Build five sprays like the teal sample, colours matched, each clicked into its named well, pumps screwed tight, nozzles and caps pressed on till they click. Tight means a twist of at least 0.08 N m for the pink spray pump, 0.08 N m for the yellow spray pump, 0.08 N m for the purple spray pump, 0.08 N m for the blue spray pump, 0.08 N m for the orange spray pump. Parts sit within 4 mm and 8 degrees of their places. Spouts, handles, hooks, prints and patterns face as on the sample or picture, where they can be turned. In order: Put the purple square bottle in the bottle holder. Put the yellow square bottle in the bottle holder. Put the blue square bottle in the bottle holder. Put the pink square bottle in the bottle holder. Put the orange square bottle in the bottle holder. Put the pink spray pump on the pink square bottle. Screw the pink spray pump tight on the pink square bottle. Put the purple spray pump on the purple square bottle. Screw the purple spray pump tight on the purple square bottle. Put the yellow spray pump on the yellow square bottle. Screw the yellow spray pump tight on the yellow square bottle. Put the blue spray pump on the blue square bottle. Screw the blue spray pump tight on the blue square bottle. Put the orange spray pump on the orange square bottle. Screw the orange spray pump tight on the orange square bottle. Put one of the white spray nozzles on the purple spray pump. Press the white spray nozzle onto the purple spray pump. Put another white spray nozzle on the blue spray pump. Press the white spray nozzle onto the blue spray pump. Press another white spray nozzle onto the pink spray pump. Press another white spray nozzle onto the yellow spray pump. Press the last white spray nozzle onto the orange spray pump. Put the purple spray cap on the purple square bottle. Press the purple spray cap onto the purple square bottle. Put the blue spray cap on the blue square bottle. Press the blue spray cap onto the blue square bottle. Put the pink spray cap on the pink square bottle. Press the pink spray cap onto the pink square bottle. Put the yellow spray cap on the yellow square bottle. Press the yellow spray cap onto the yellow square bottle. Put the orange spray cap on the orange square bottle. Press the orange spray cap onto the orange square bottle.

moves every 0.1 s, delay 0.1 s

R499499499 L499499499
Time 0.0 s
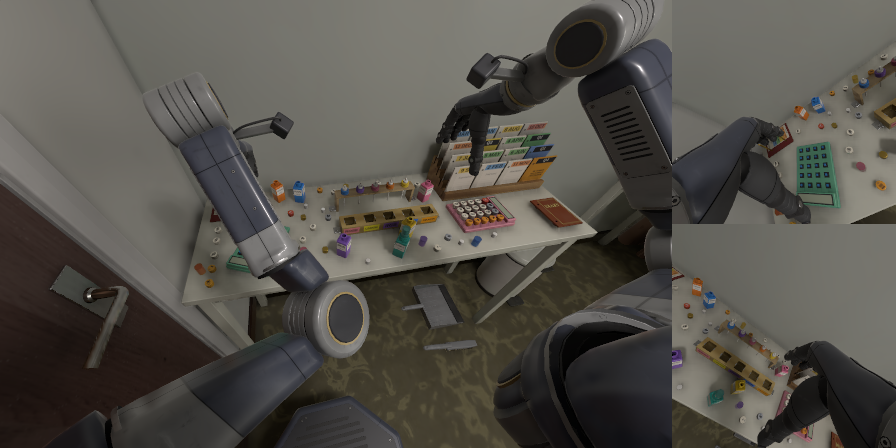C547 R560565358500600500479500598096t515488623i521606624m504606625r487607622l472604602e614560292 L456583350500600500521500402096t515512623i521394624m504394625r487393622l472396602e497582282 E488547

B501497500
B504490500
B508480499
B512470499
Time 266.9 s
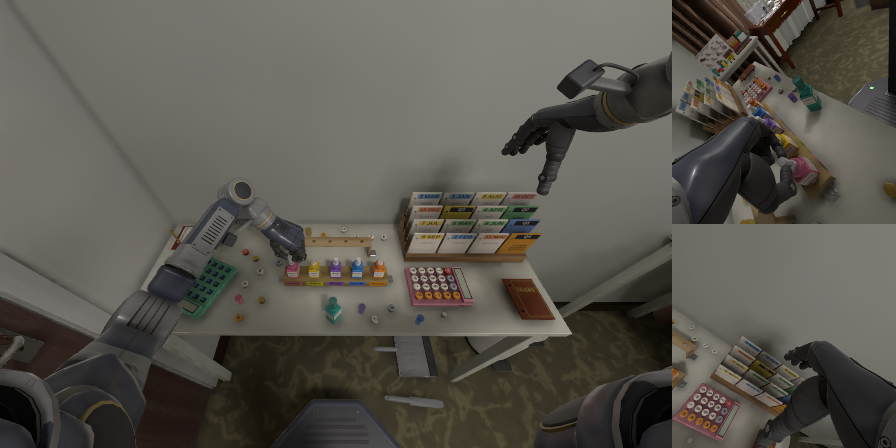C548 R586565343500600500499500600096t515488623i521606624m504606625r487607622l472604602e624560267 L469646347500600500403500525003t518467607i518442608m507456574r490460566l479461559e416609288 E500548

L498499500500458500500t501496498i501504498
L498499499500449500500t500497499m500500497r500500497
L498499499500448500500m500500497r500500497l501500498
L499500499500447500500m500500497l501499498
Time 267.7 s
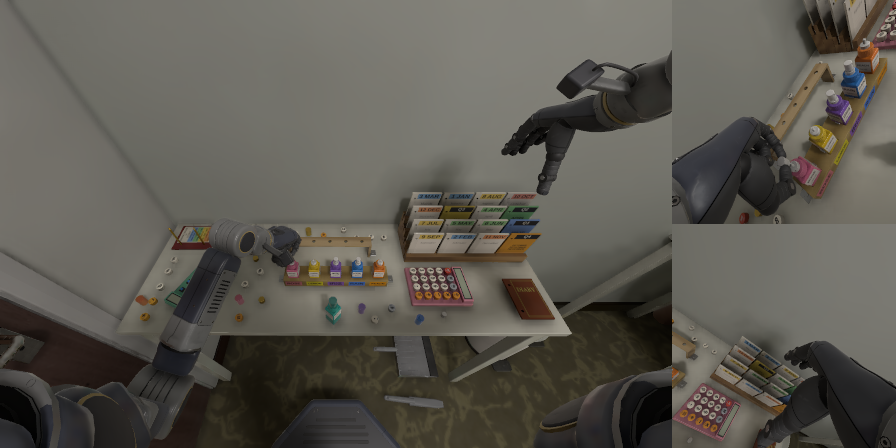C548 R586565343500600500499500600096t515488623i521606624m504606625r487607622l472604602e624560267 L468645348501600500461500408002t517466606i519442608m507456567r490459559l478459554e424628263 E500548

L499500497500451501500r500499499
L499500498500469501500
L499501499500489501500
hold
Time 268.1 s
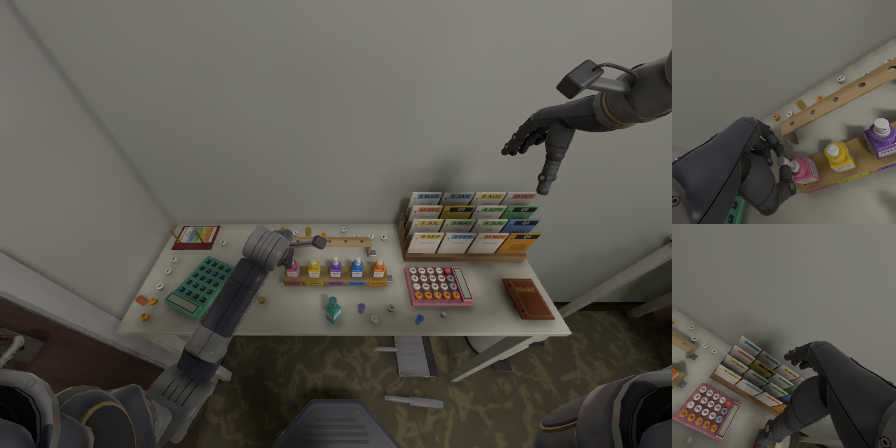C548 R586565344500600500499500600096t515488623i521606624m504606625r487607622l472604602e624560267 L467645347500600500516500401002t517466606i519442608m507456565r490459559l479459553e432631263 E500548

hold
hold
hold
L500500499
L500500499
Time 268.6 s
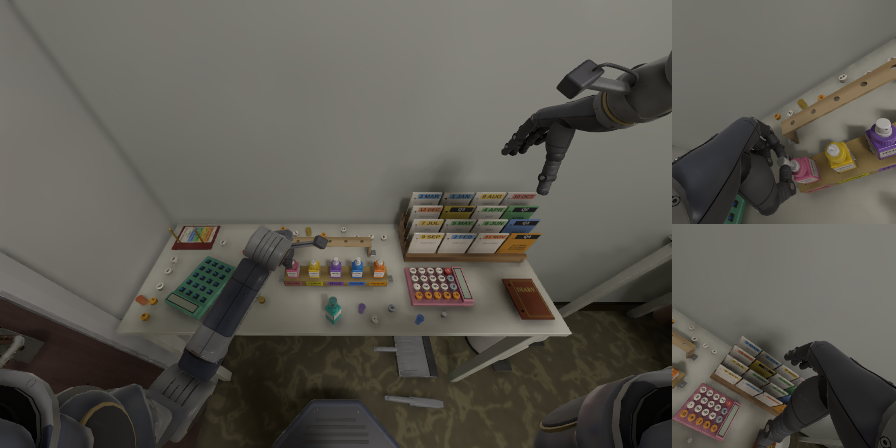C548 R586565343500600500499500600096t515488623i521606624m504606625r487607622l472604602e624560267 L467645347500600500517500401002t517466606i519442608m507456565r490458558l479459553e432630263 E500548

hold
hold
L500501499501500497500
L500502499502500494500
L499503499502500495500
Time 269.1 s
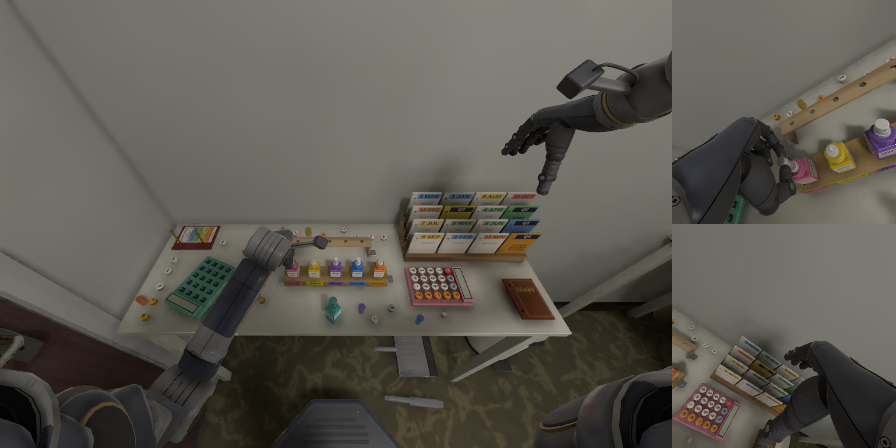C548 R586565343500600500499500600096t515488623i521606624m504606625r487607622l472604602e624560267 L468646347501600501517501401002t517466606i519442608m507456565r490458558l479459553e432631262 E500548

hold
L499501499
hold
hold
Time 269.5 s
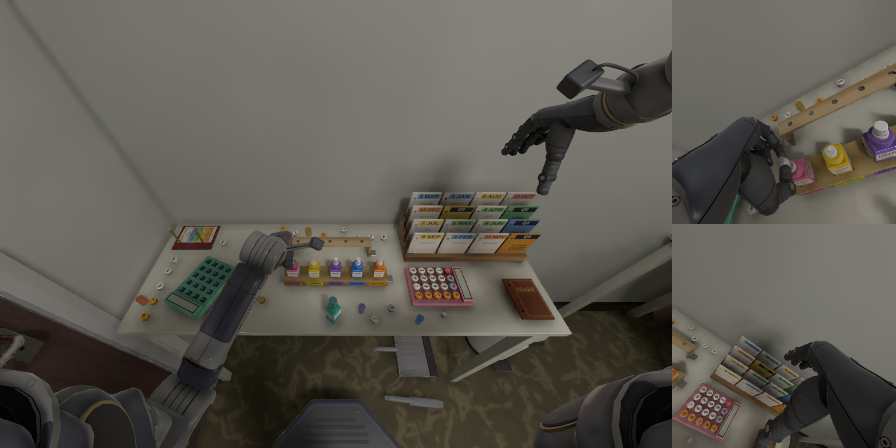C548 R586565343500600500499500600096t515488623i521606624m504606625r487607622l472604602e624560267 L468647347506600503517501401002t517466606i519442608m507456565r490458558l479459553e433632260 E500548

hold
Lt500499500i500502499
Lt499500500i500501500
Lt500502500i500498500
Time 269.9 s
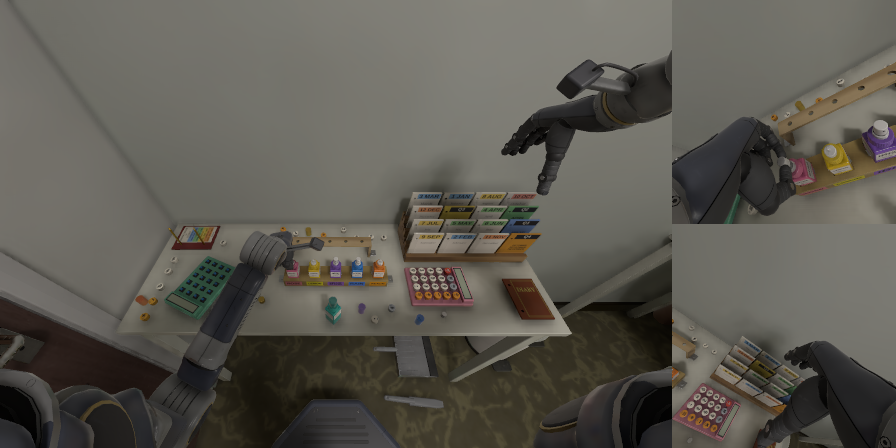C548 R586565343500600500499500600096t515488623i521606624m504606625r487607622l472604602e624560267 L468647347506600502517501401002t517466606i519442608m507456565r490458558l479459553e433632259 E500548

Lt500503500i500497500
Lt501504500i500496499
Lt500507501i499492500m500500502r500500502l500501502
Lt500504500i499493500m500500505
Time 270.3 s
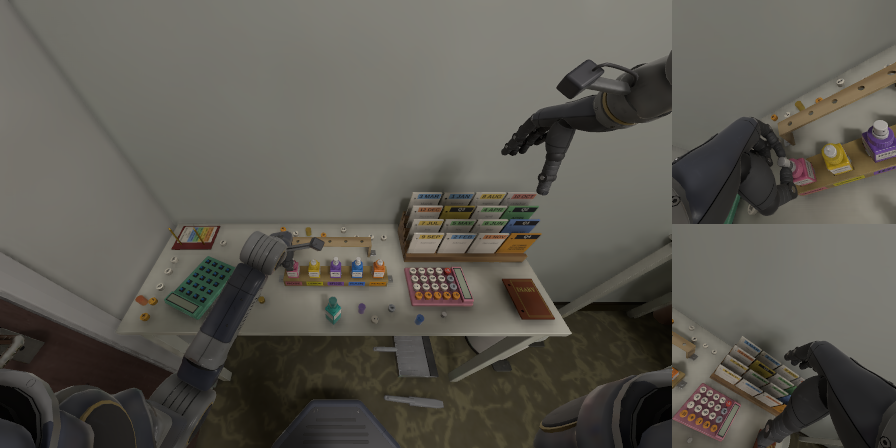C548 R586565343500600500499500600096t515488623i521606624m504606625r487607622l472604602e624560267 L468647347506600502517501401008t518470606i518439608m507456565r490458558l479459553e433632259 E500548

Lm500500506l501502503
Lm500500506r500500502l501502503
Lm499500504l500502503
L499495499m499500503r500500502l500500502
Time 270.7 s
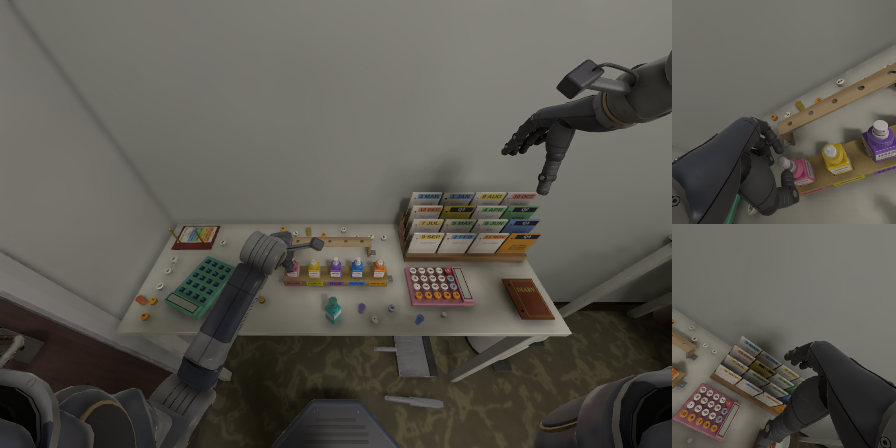C548 R586565343500600500499500600096t515488623i521606624m504606625r487607622l472604602e624560267 L468647347506600502517501401014t517473607i518433608m507456571r490459561l479461556e433632259 E500548

L499488499r499500502l500500502e494496510
L499487499m500500501
L499493499r500500502l500500502
Lr500500502
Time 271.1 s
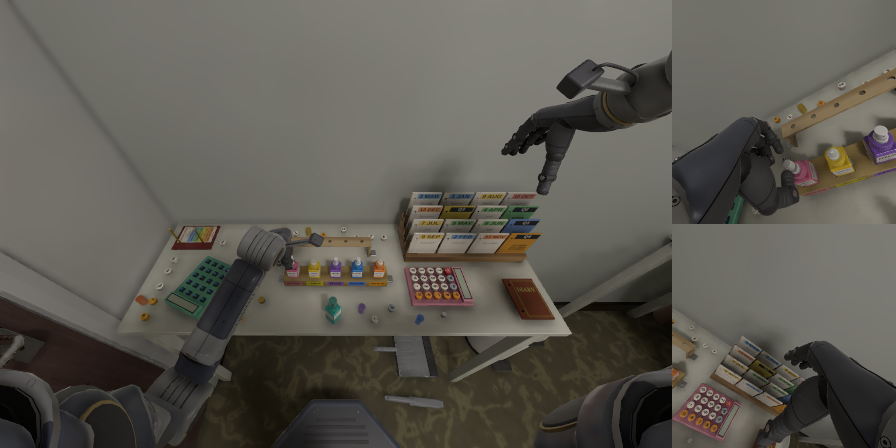C548 R586565343500600500499500600096t515488623i521606624m504606625r487607622l472604602e624560267 L468643347505600502517501401014t517473606i517432608m506457574r490459563l479461558e431631262 E500548

hold
Lr500501501
Lr500501501
hold
hold
L498499499
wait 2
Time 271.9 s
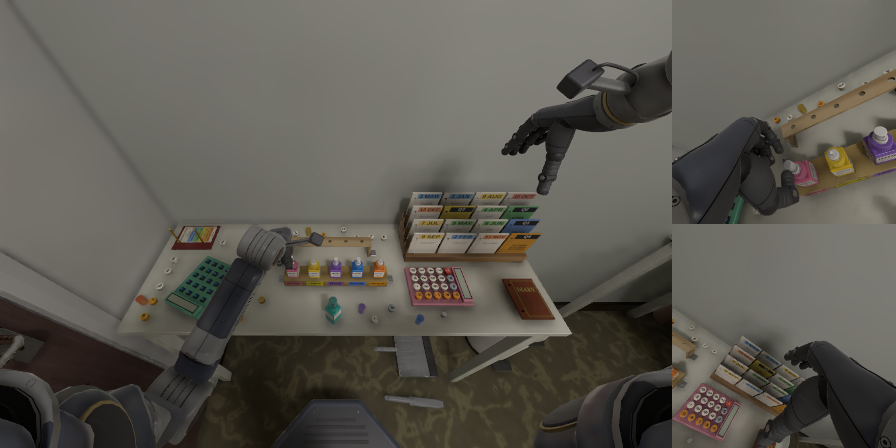C548 R586565343500600500499500600096t515488623i521606624m504606625r487607622l472604602e624560267 L468643347506600502517501401014t517473606i517432608m506457574r490460566l478461560e431631262 E500548

hold
L499500504498500504500
L498501508495500509500
L498501510495500510500
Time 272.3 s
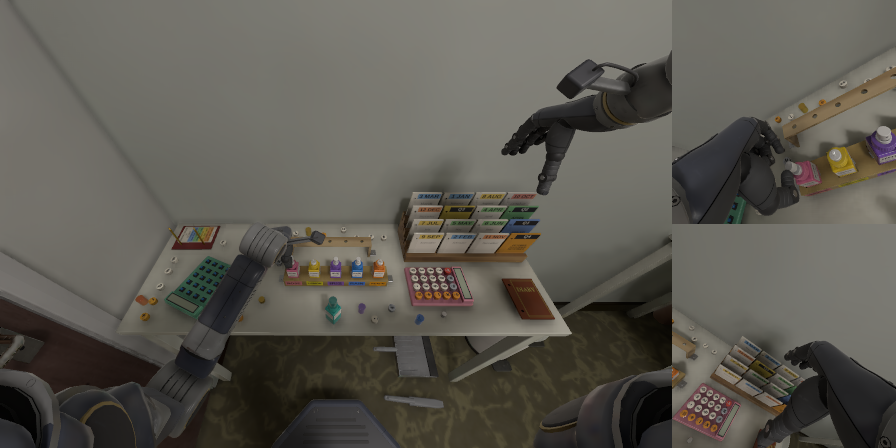C548 R586565344500600500499500600096t515488623i521606624m504606625r487607622l472604602e624560267 L468643348503600501517501401014t517473606i517432608m506457574r490460566l478461560e431630265 E500548

L498501509495500509500
L498501505497500506500
L498502500499500502500
L499506497498500499500
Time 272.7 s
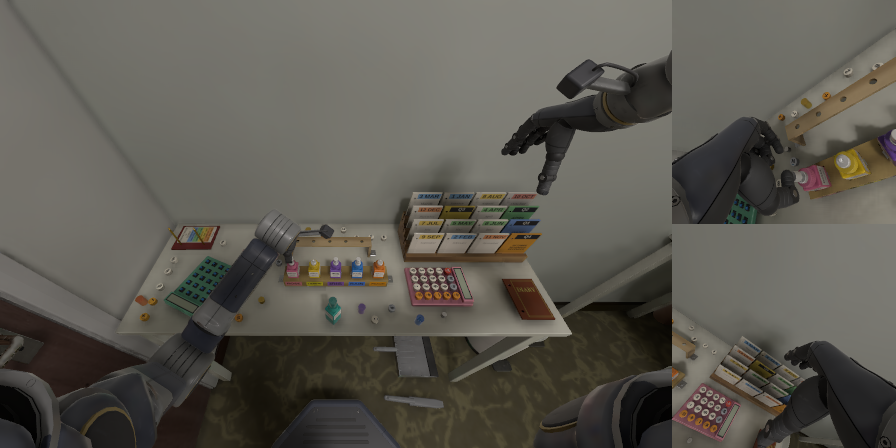C548 R586565343500600500499500600096t515488623i521606624m504606625r487607622l472604602e624560267 L466644351490599494517496402014t517473606i517432608m506457574r490460566l478461560e430625274 E500548

L499508497495499499500
L499510498494499499500
L499512498494500499500t500502502
L499514498494500500500
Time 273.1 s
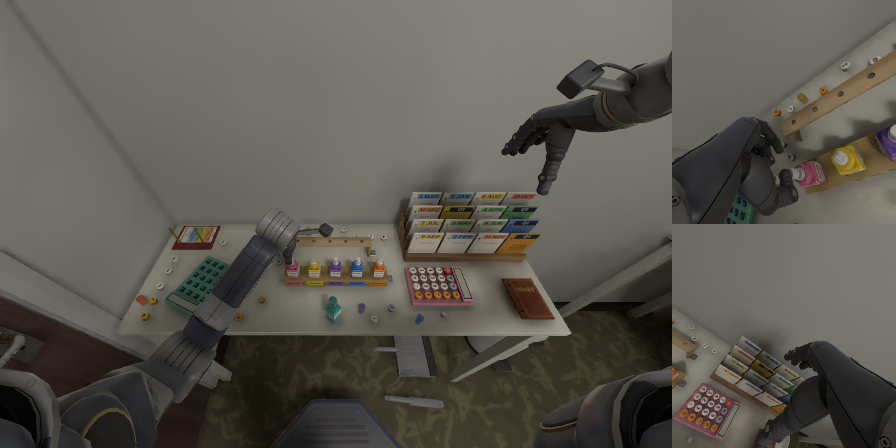C548 R586565344500600500499500600096t515488623i521606624m504606625r487607622l472604602e624561268 L466646351492599487518489402012t517472604i517432608m506457574r490460566l478461560e430625276 E500548

L499516498495500500500t501503504
L499517497496500500500
L498518498t502504505
Lt503505506
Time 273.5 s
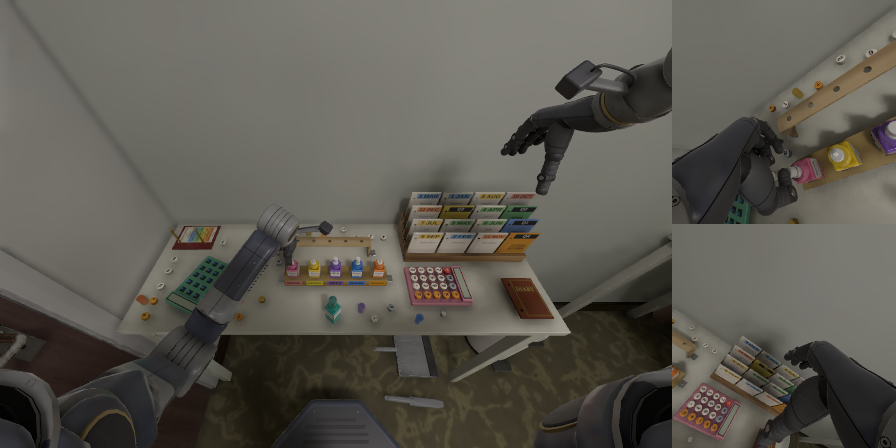C548 R586565344500600500499500600096t515488623i521606624m504606625r487607622l472604602e624561268 L466648351492598482518484403012t516471602i517432608m506457574r490460566l478461560e430624279 E500548

L498513498502500500500t503505507
L499508499506500501500
L499501500510501502500t503506508
L500493500513501502500
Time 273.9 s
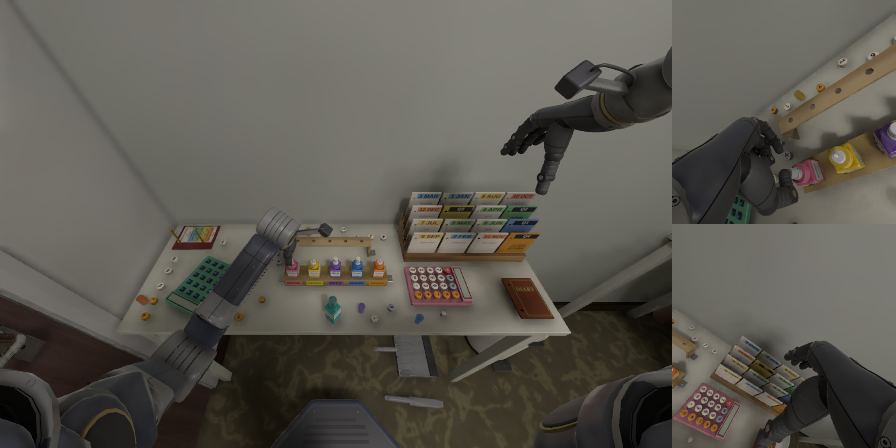C548 R586565344500600500499500600096t515488623i521606624m504606625r487607622l472604602e624561268 L466647352491599488518489402013t516473604i517432608m506457574r490460566l478461560e430625277 E500548

L500486500512501502500t503505507e497505489
L500488499508501501500e497501495
Lt499498499
Lt498496496
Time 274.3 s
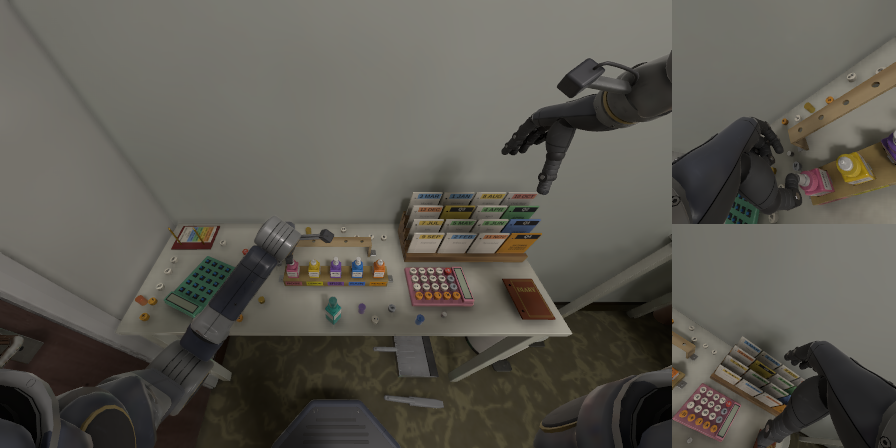C548 R586565343500600500499500600096t515488623i521606624m504606625r487607622l472604602e624560267 L466643352489599501516503401019t520478611i517432608m506457574r490460566l478461560e430627271 E500548

hold
L499499499t499498497
L499495499
L497491501
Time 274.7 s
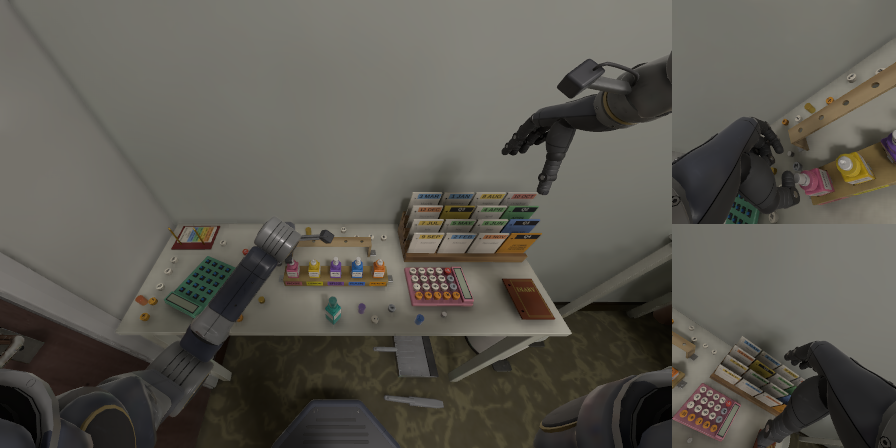C548 R586565343500600500499500600096t515488623i521606624m504606625r487607622l472604602e624560267 L466643352489599502516503401015t518474607i517432608m506457574r490460566l478461560e430627271 E500548

L487494513500506499500
L476501526500513497500
L470510530499515496500
L472519528499515496500
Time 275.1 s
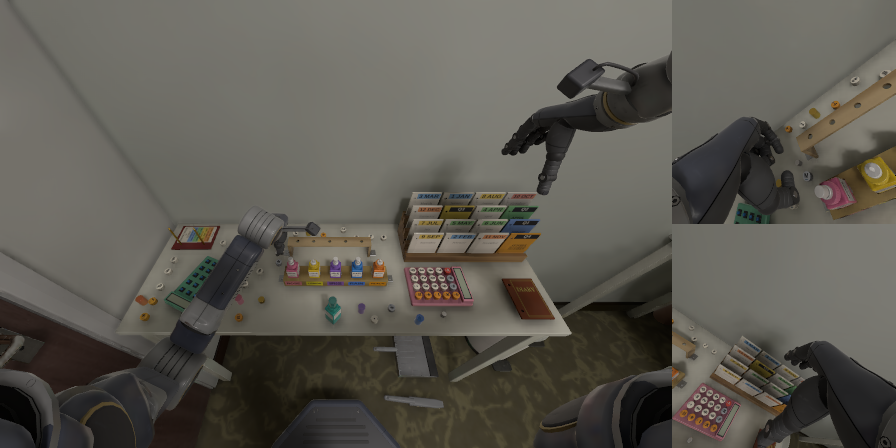C548 R586565343500600500499500600096t515488623i521606624m504606625r487607622l472604602e624560267 L460642360492600502504503400015t517474607i517432608m506457574r490460566l478461560e426625273 E500548

L477528523500515497500
L482535517500515497500
L488540511499515497500
L492541506499515497500e494498498
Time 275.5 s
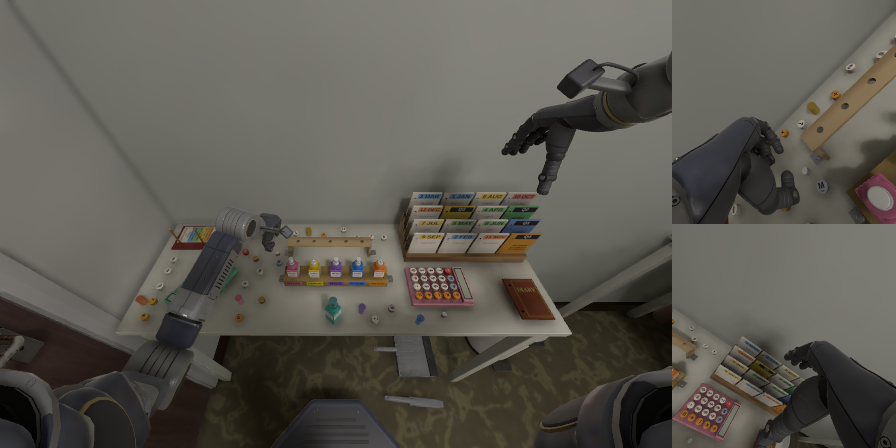C548 R586565343500600500499500600096t515488623i521606624m504606625r487607622l472604602e624560267 L451655369497600501481501402015t517474607i517432608m506457574r490460566l478461560e422624272 E500548

L495535502499511497500e495498499
L497525500500507498500
L499513499500504499500
hold
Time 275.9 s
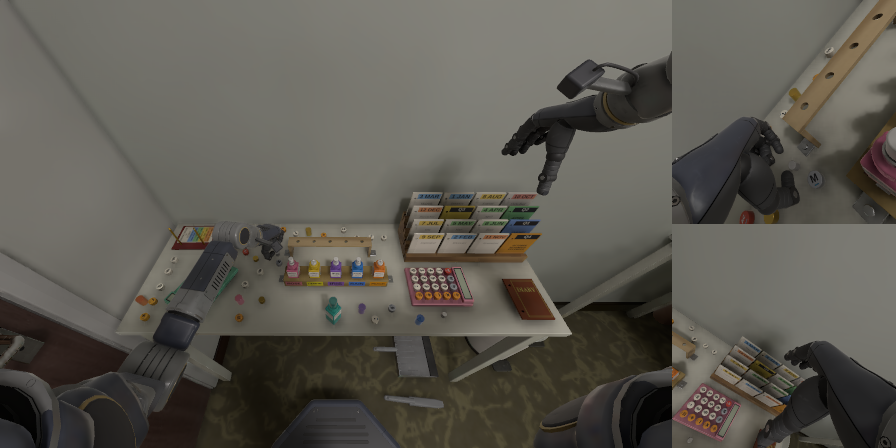C548 R586565343500600500499500600096t515488623i521606624m504606625r487607622l472604602e625560267 L450669370500600500467500406015t517474607i517432608m506457574r490460566l478461560e421624271 E500548

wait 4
L500499499
L501499499
hold
hold
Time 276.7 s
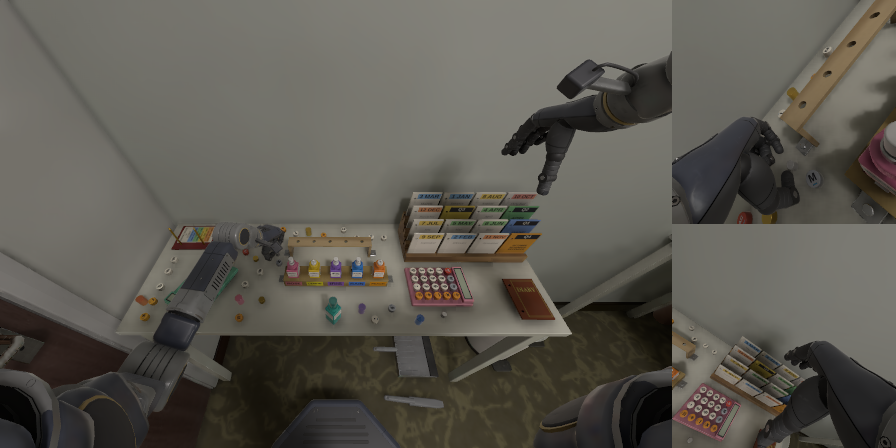C548 R586565343500600500499500600096t515488623i521606624m504606625r487607622l472604602e625560267 L450669370500600500466500406015t517474607i517432608m506457574r490460566l478461560e421624271 E500548

hold
L499507499t500496500i500505500
L499514500
L500513500t500496500i500505500
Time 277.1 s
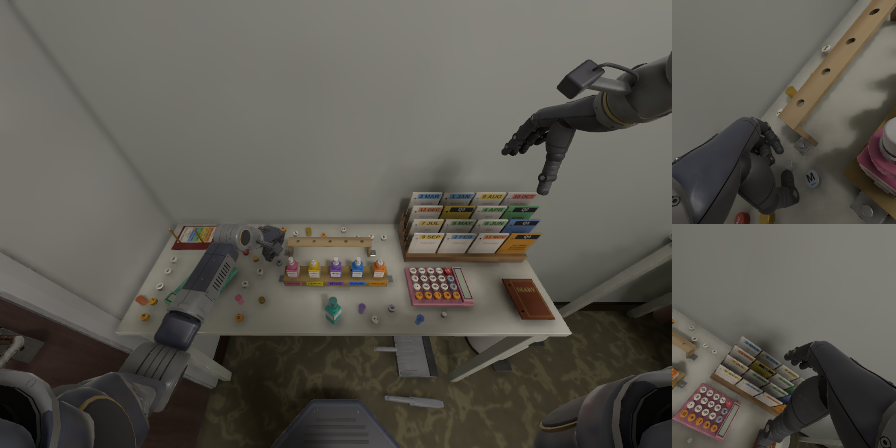C548 R586565343500600500499500600096t515488623i521606624m504606625r487607622l472604602e624560267 L450671370500600500466500406012t517473607i517434608m506457574r490460566l478461560e421624271 E500548

L500509499t500497500i501505500
Li501505500
L500501499t500498500i501505500
Lt500497500i500505500
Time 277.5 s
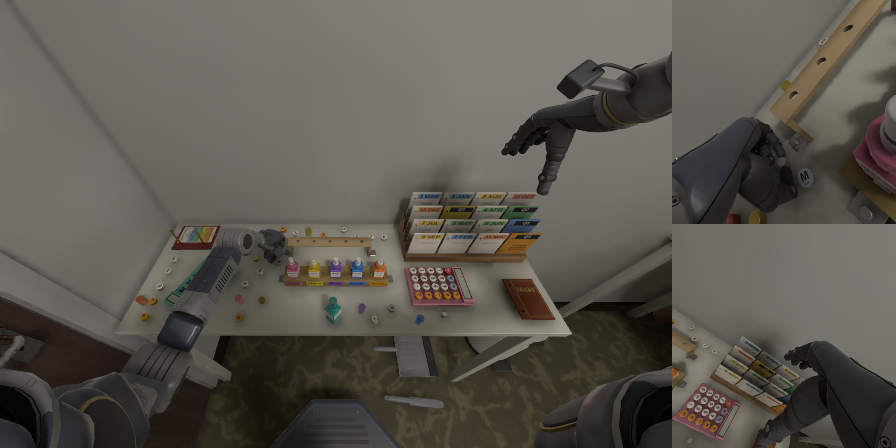C548 R586565343500600500499500600096t515488623i521606624m504606625r487607622l472604602e624560267 L450674370500600500466500406006t517469607i518440608m506457574r490460566l478461560e422624271 E500548

Lt500497500i500505500
Lt500501499i500501499
L499499499t501499498i501503497m500500498r500500499l500499498
L499494499t501498498m500500497r500500497l501500497
L499485499500502501500t501496499i501503499m500500497
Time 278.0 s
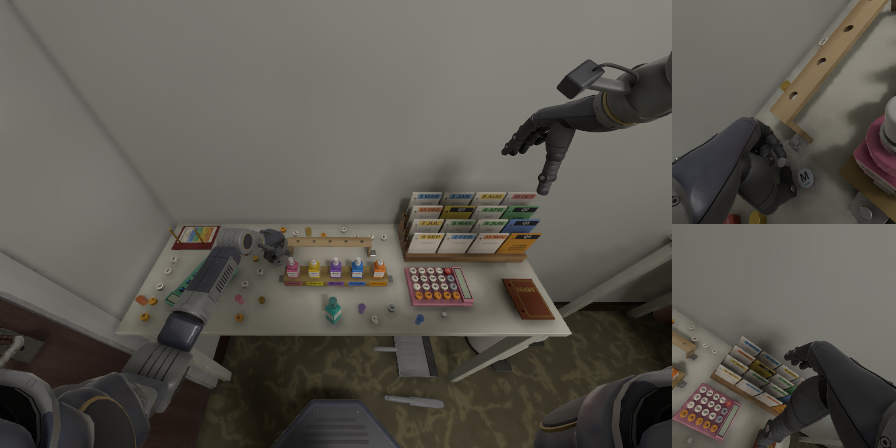C548 R586565343500600500499500600096t515488623i521606624m504606625r487607622l472604602e624560267 L450674371500600500466500406004t517468607i518443608m506457574r490460566l478461560e422624271 E500548

L500473499501508501500t500497499i500503499m500500497r500500497l501499497
L501464498500515500500m500500497r500500497l501500498
L500460498500518500500m500500497l500500498
L501459498500519499500i501504498m500500497r500500497l500500498
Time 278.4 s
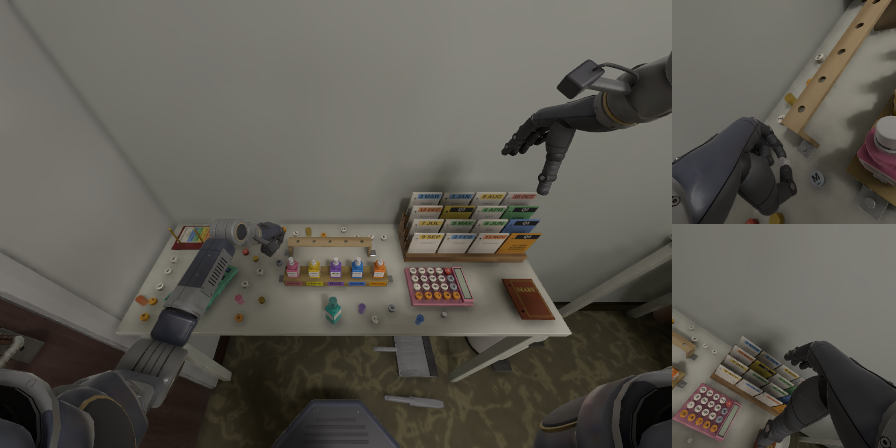C548 R586565343500600500499500600096t515488623i521606624m504606625r487607622l472604602e624560267 L450664370499600500455500411002t518466606i518443608m506456570r490460562l479460556e419622273 E500548

L502459497500519499500e484480518
L503460497500519500500m500499498r500499498l500499499
L504460496499518500500
L505460495499518500500
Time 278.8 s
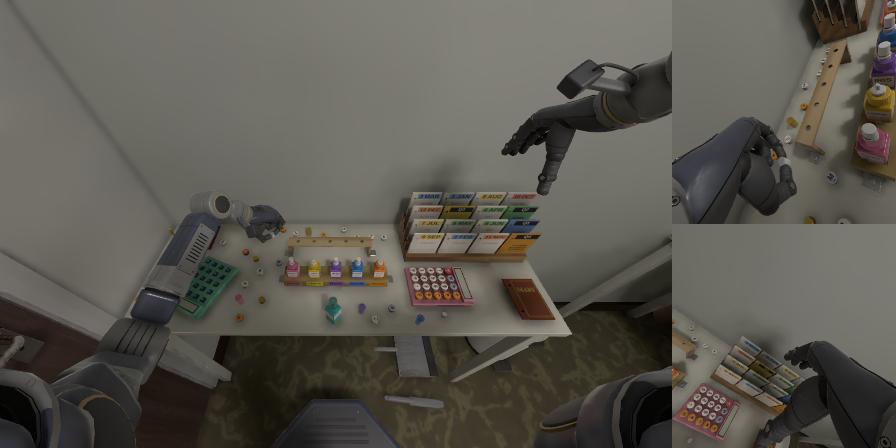C548 R586565343500600500499500600096t515488623i521606624m504606625r487607622l472604602e625560267 L451646370500600501432501427002t518466606i519443608m506456567r490460559l479460554e412614280 E500548

L507460494500519500500
L509461493500519499500
L511463492500518499500
L514464490499518500500
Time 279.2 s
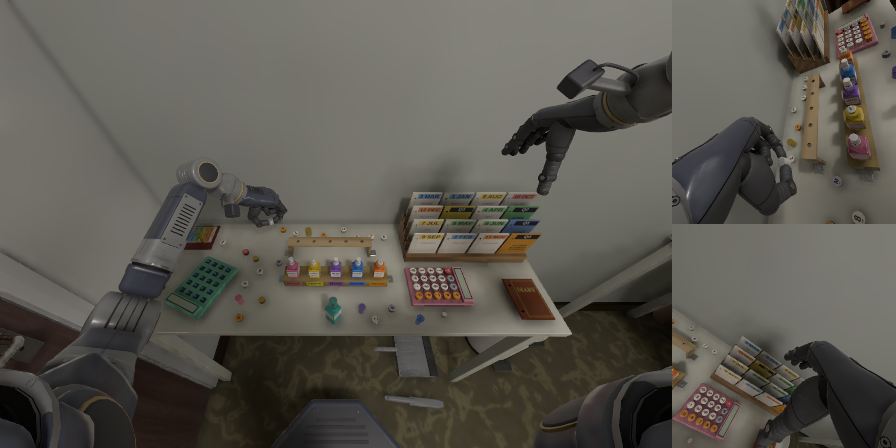C548 R586565343500600500499500600096t515488623i521606624m504606625r487607622l472604602e625560267 L455629367500600501414500449002t518466606i519443608m506455566r490459559l478460553e410605288 E500548

L518466487499519500500
L521470484500519500500e503481516
L525477482500518500500
L528484479500518500500
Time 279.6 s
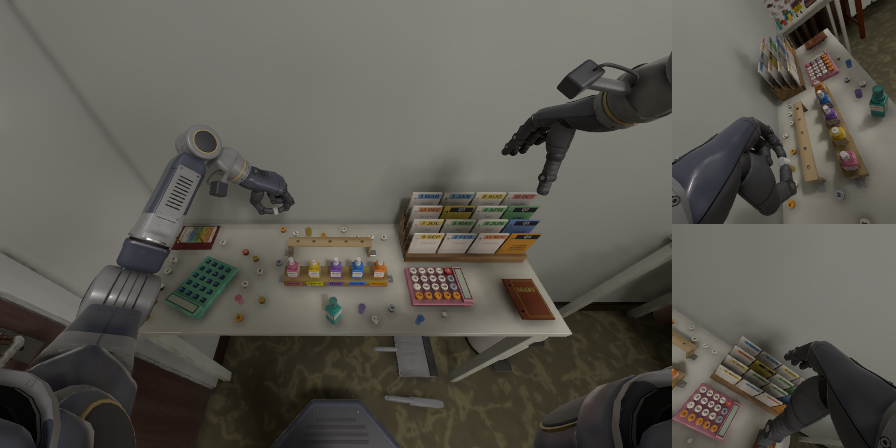C548 R586565343500600500499500600096t515488623i521606624m504606625r487607622l472604602e625560267 L463614362500600501403500476002t518466606i519443608m506455566r490459559l478460553e411597295 E500548

L532491478500519500500
L532497478500518500500
L529508479499518499500
L524519482499519499500
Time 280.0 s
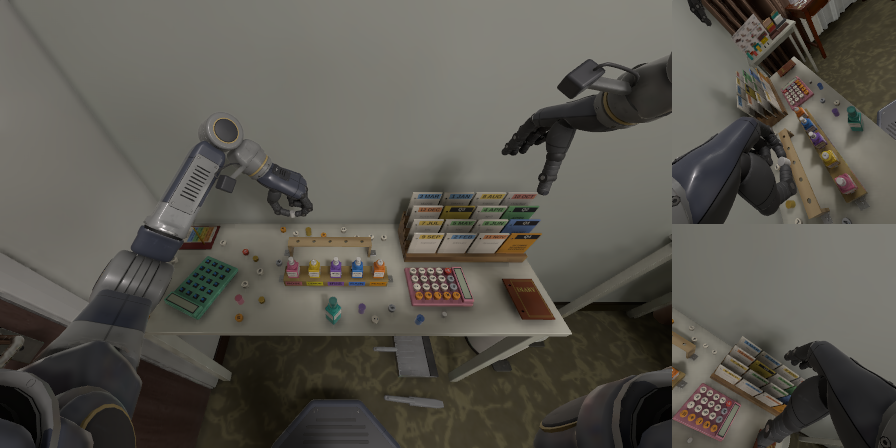C548 R586565343500600500499500600096t515488623i521606624m504606625r487607622l472604602e624560267 L476609353500600501400500504002t518466606i519443608m506455566r490459559l478460554e416594300 E500548

L516529488500519500500
L508536493500518500500e509506501
L504539495500518500500
L502539496500518500500
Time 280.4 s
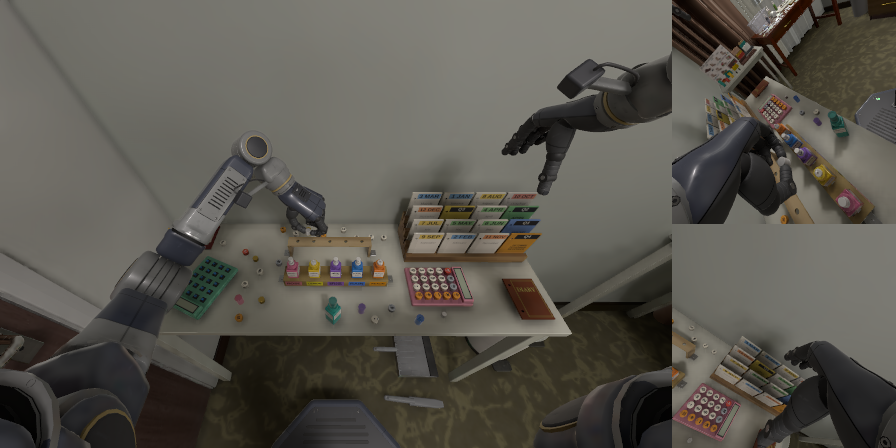C548 R586565343500600500499500600096t515488623i521606624m504606625r487607622l472604602e624560267 L484621348500600500405500532002t518466606i519443608m506455566r490459559l478460554e421598301 E500548

L502539497500518500500
L500538498500518500500
L499532499500514500500
L499523499501509499500
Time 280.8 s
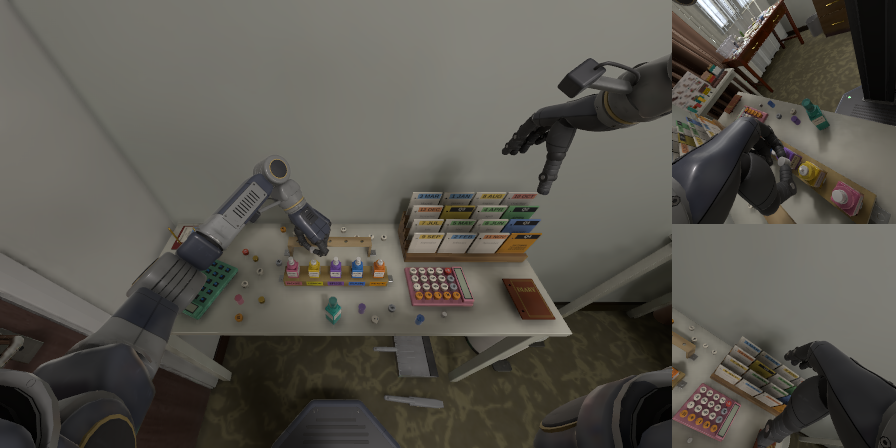C548 R586565343500600500499500600096t515488623i521606624m504606625r487607622l472604602e624560267 L485639347500600499418500557002t518466606i519443608m506455566r490459559l478460554e427600302 E500548

L499512499501505499500
hold
hold
Lt499499499m500500499r500499499l500499499
